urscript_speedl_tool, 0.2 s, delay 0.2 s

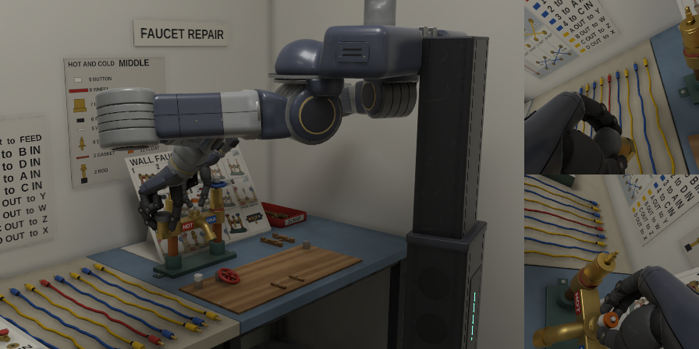R -173 391 1544, 0 100 0, -98 0 -20, 12, tips 15 31 125, 24 59 125, 6 57 125, -10 43 56, -22 42 51. L -211 373 1285, 0 100 0, 92 0 -39, 22, tips 15 -28 125, 24 -65 125, 6 -65 125, -10 -43 56, -22 -42 51. Base. Camera 1380, 0 20 98, 100 0 0

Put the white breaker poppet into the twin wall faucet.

speedl(in_tool([0.000, 0.000, 0.000, 0.00, 0.00, 0.00]), a=5) # right
rq_move(255) # right
set_thumb([0.000, 0.000, 0.000]) # right
set_index([0.000, 0.000, 0.000]) # right
set_middle([0.000, 0.000, 0.000]) # right
set_ring([0.000, 0.000, 0.000]) # right
set_little([0.000, 0.000, 0.000]) # right
speedl(in_tool([0.000, 0.000, 0.000, 0.00, 0.00, 0.00]), a=5) # left
rq_move(236) # left
set_thumb([0.000, 0.000, 0.000]) # left
set_index([0.000, 0.000, 0.000]) # left
set_middle([0.000, 0.000, 0.000]) # left
set_ring([0.000, 0.000, 0.000]) # left
set_little([0.000, 0.000, 0.000]) # left
set_base([0.000, 0.000, 0.00])
